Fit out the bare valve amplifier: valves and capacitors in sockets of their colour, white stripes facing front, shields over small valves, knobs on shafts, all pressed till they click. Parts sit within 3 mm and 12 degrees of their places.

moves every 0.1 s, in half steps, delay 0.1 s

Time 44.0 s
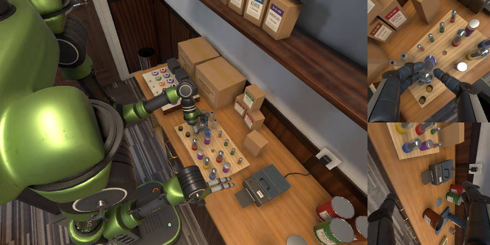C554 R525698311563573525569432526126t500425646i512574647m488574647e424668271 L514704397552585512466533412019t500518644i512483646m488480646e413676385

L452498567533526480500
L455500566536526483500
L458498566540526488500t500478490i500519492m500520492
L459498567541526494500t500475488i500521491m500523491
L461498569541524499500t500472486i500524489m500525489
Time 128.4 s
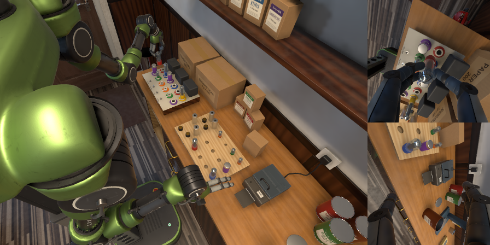C554 R525698311563574524569432527126t500425646i512574647m488574647e424668271 L452698535496600494563507577018t500518643i512484646m488481646e423654442

L509558517503492500500
L505548504503496500500
L502532497
Lt500476490i500520492m500526488
Lt500482493i500515494m500522490
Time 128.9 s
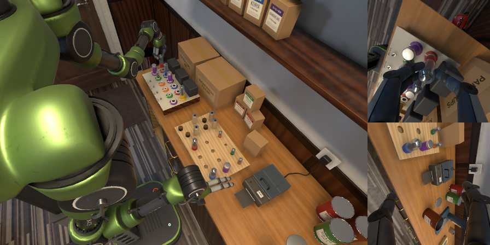C554 R525698311563573524569432526126t500425646i512574647m488574647e424668271 L453708538496600495560506580018t500518643i512484646m488481646e423653443

Lt500483494i500514495m500521491
L500498497t500482493
hold
L500500497
L502506497
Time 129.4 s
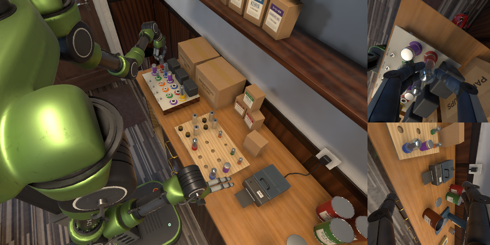C554 R525698311563573524569432527126t500425646i512574647m488574647e424668271 L453708538496600495560506580019t500519644i512485646m488481646e424654442

L504516495
L504520495
L502520497
L501516498
L500516497
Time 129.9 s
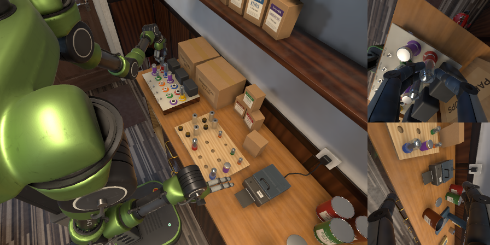C554 R525698311563573524569432526126t500425646i512574647m488574647e424668271 L454712538496600495560506580019t500519644i512485646m488481646e424653443

L500520497t500478491i500515494m500523490
L500526497t500475488i500518492m500525488
L500530497t500473487i500520491m500527487
L498532496
L498532496t500472485i500521490m500524491
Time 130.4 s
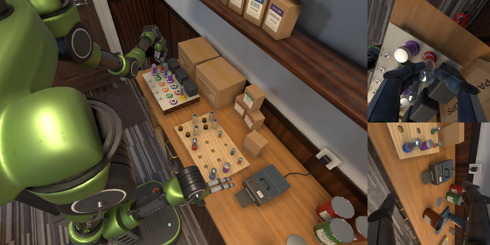C554 R525699311563573525569432526126t500425646i512574647m488574647e424668271 L454714538497600496560505580018t500519644i512485645m488481645e424653443

hold
hold
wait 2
L499508494
L499494494
L499492494
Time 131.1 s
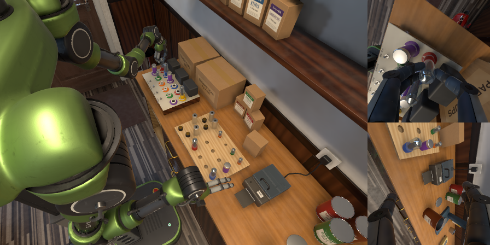C554 R525698311563573525569432526126t500425646i512574647m488574647e424668271 L454714538496600495560506580018t500518643i512485645m488481645e424653443

hold
hold
Lt500475488i500520491m500523491
Lt500480491i500516493m500519493
Lt500477489i500519492m500522492
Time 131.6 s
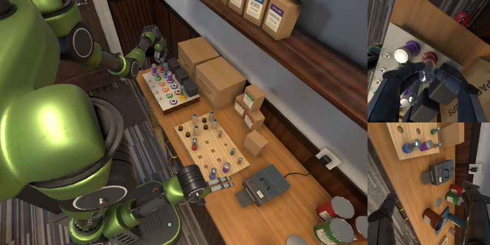C554 R525698311563573524569432527126t500425646i512574647m488574647e424668271 L454714538496600495560506580018t500518643i512485645m488480646e424653443

L500496497t500488496i500510497m500511497
L500500497t500499500i500501500m500501500
Lt500501500i500499500m500499500
L500500497t500502500i500498500m500498500
L500490497t500503500i500497500m500497500
L500474497t500506500i500491500m500494500
L503452492500502500500t500508501i500489500m500494500
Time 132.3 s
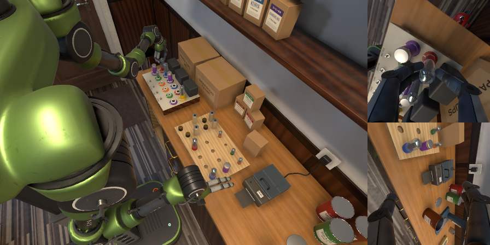C554 R525698311563573524569432527126t500425646i512574647m488574647e424668271 L454713538496600495560506580026t500522644i512481646m488477646e424653443

L508434483500504500500t500505501i500492500m500496500
L519428466500508500500t500503501
L533436445500510500500
L548452423500512500500
L564472403499516502500
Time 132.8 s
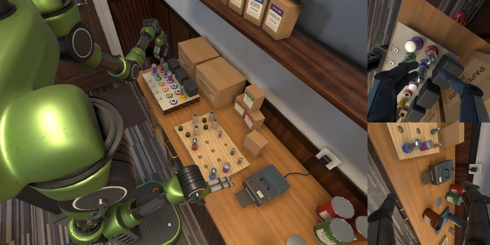C554 R525698311563573524569432526126t500425646i512574647m488574647e424668271 L458700532496600496564506577040t500528645i512472646m488472646e425657437

L571486391499518502500
L576498384499520502500
L576504381497522500500
L576508382497524500500
L576508382497526500500
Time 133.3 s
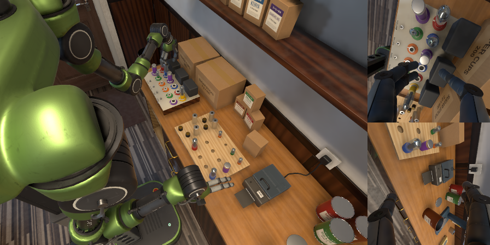C554 R525698311563574524569432527126t500425646i512574647m488574647e424668271 L474699509495600496574507567040t500529645i512472646m488472646e428665422

L577510383498526499500
L577508383498526499500
L577508383500526500500
L577508383499528502500
L576510382499528502500
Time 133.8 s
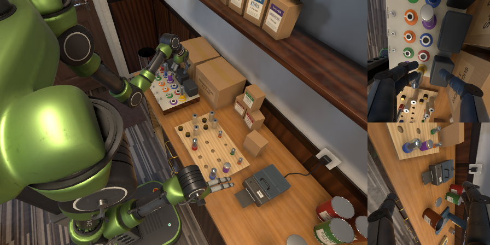C554 R525698311563574524569432527126t500425646i512574647m488574647e424668271 L491701483493600497586507551040t500529645i512472646m488472646e430670409

L577508383497528500500
L576510382497528500500
L576508384497530500500
L575510383499530502500
L576508384500530500500
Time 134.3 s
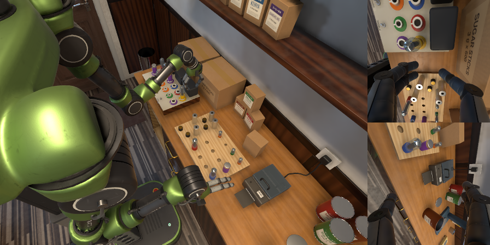C554 R525698311563573524569432526126t500425646i512574647m488574647e424668271 L508703458492600498595509531040t500529645i512472646m488472646e432671401

L576508382498528499500
L577508383498528499500
L577508383498528499500
L577510383500528500500
L576510384499526502500
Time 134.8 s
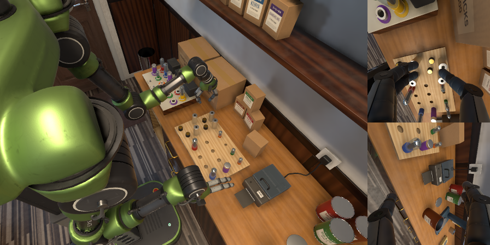C554 R525698311563573524569432526126t500425646i512574647m488574647e424668271 L526705433491600500599509510040t500529645i512472646m488472646e438670396

L574514387497524500500
L570522392498522499500
L561536403498518499500
L550552420500514500500
L536564442
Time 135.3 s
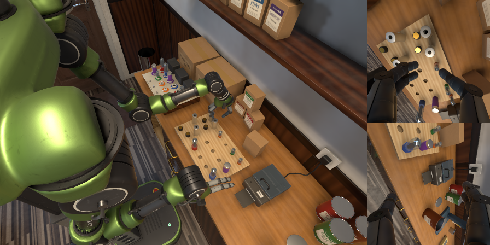C554 R525699311563574524569432526126t500425646i512574647m488574647e424668271 L541711410490599501599510493040t500529645i512472646m488472646e447667391

L521572463498500499500
L509568482500496497500
L502554494
L498534499
L497516500
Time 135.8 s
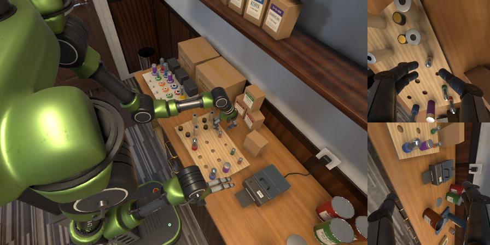C554 R525699311563574525569432526126t500425646i512574647m488574647e424668271 L546725404490599501599510493040t500529645i512472646m488472646e448667390

hold
hold
hold
L497506500t500496500i500503500m500504500
L497516500i500504500m500505500
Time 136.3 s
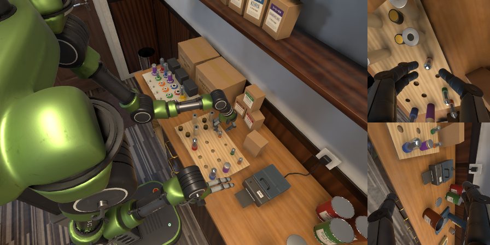C554 R525699311563574525569432526126t500425646i512574647m488574647e424668271 L545726404490600501599510493038t500528645i512472646m488473646e448667390

L496528502t500496500
L497534500t500496500i500504500m500505500
L497536500t500496500i500504500m500505500
L498530499498500499500t500496500m500505500
L497520500t500496500i500504500m500505500
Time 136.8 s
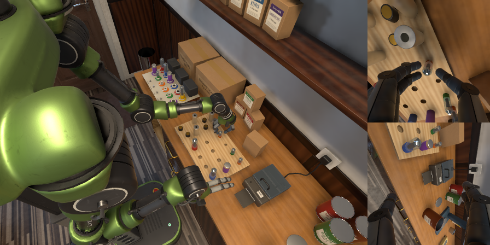C554 R525699311563573525569432526126t500425646i512574647m488574647e424668271 L545733404490599501599510493025t500521645i512478646m488480646e448667390

Lt500496500i500504500m500505500
Lt500496500m500505500
Lt500496500i500504500m500505500
L498498499t500496500i500504500m500505500
L498496499t500501500m500500499
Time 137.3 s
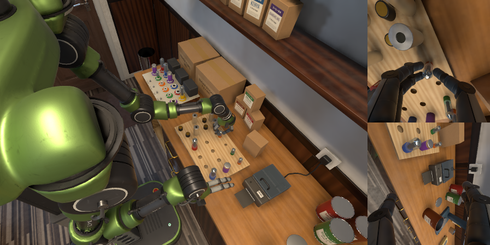C554 R525698311563573525569432526126t500425646i512574647m488574647e424668271 L545735404490600500599510493014t500516646i512484646m488485647e448667390

L498482499i500504501
L497464500500504500500i500504501
L490442503500514500500i500504500
L480426502501526498500i500506500m500499501
L462422506501534498500i500503500
